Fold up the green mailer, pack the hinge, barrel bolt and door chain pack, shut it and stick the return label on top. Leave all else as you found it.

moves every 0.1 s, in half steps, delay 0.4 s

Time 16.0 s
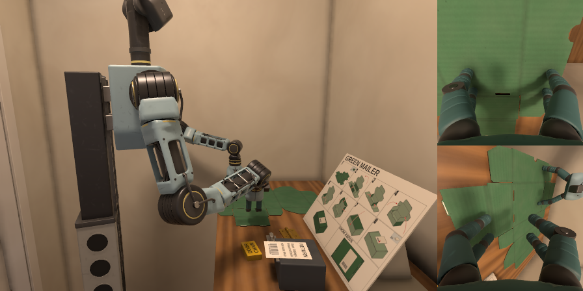C511 R531600489503570571503429570059t519462631i519537631m481537631r481463631e476563395 L514616557500600500400500503112t519566631i519432631m481433631r481566631e440539573

R499502498 L450504500i500505502m500505502
hold
R499500498 Lm500505502
Li500505502m500506502
hold
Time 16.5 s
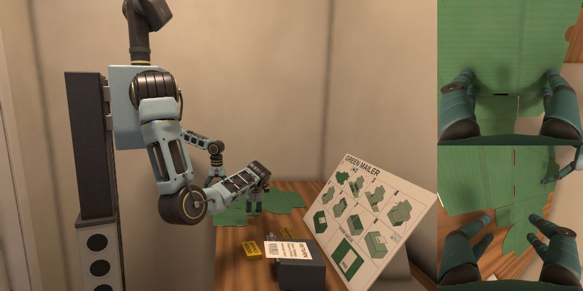C511 R531600489503570571503429570059t519462631i519538631m481538631r481462631e476563395 L494616557501600500400501503112t519566631i519433630m481432630r481566631e426533579

hold
R500510507 L493504500501502494500i500506502m500506502
R502520513 L492504498500502486500
R502528521500498500500 L490504499500500478500i500506502m500506502
R502530521 L490504499499500477500i500505502m500505502
R500530522 L490502499499500477500
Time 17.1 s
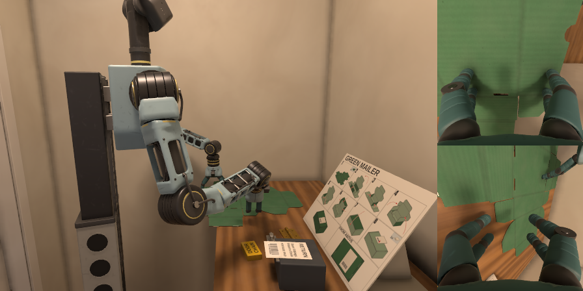C511 R531601489503570571503429570059t519462631i519538631m481538631r481462631e476563395 L493616557502600500400502504112t519566631i519433631m481433630r481566631e425532580

R500528522 L493502500499500477500
R501520531 Li500501501m500501501
R501512538 L496500498501500490500i500498500m500498499
R501506545 Li500496499m500496499
R499502546 L499500498500500500500
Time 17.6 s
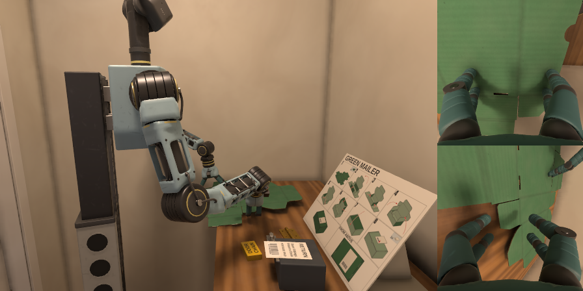C511 R531608494502570571502429570059t519462631i519538631m481538631r481462631e477564399 L492617557519598500402519504112t519566631i519438632m481438632r481566631e418528582

R500494536 L502500499501500512500m500497499
R499488524 L504498499500500526500
R500482514 L506498498500500533500i500499499
R501478512 L508498497502500535500
R500470522 L505500497500500526500
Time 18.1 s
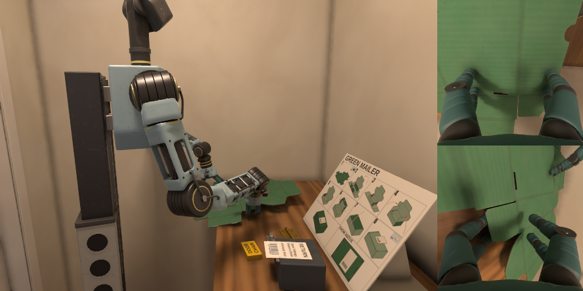C511 R532609503502571571502429571060t519462631i519538631m481538631r481462631e479564407 L492617557521598500402521504112t519566631i519435632m481435632r481566631e417527582

R500462533t500501500 Lr500499501
R500460550500498500500
R500468562t500502501
R500486569 Lr500499500
R500504569
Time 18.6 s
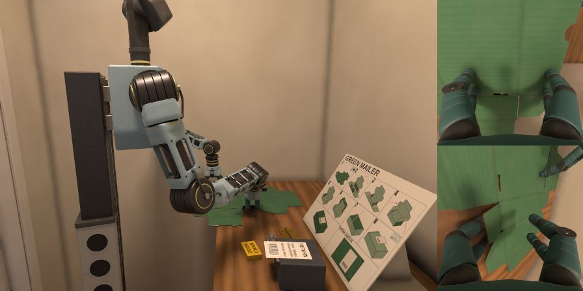C511 R532604507502571571502429571060t519461631i519538631m481538631r481461631e481563410 L492616557501600500400501503112t519566631i519434631m481434631r481566631e425532580

R500524565t500502500
R500538558
R500538540 Lm500501500
R500532522
R498518508t500499499
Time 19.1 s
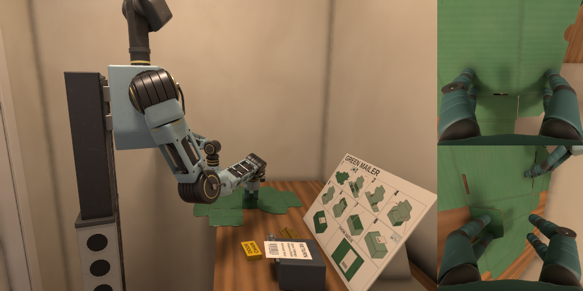C511 R532602522501571571502429571060t519462632i519538631m481538631r481461631e485560422 L492616557501600500400501503112t519566631i519434631m481434631r481566631e425532579

R498504501
R496480491
R493452478t500497500r500497501
R482422452e477522451
R466412427t500500501 Li500500501
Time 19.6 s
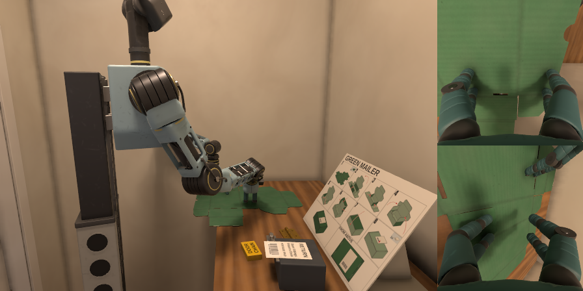C511 R532607527502571571502429571057t519464631i519538631m481538631r481464631e486558428 L492616557501600500400501503112t519566631i519434631m481433631r481566631e425533579

R438428417500500500500 Lm500502501
R410456418
R384486426r500501500
R368506431
R359516435 Li500501500
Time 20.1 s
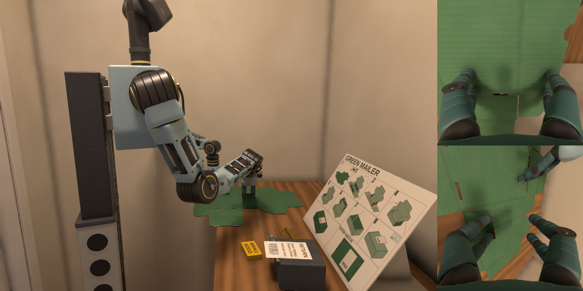C511 R529595519502571571502429571060t519462631i519538631m481538631r481461631e483561420 L492616557501600500400501503112t519566631i519434631m481433631r481566631e425532579

R357520436e393496415
R361524439
R371534444 Lm500502502
R396554459
R426574475
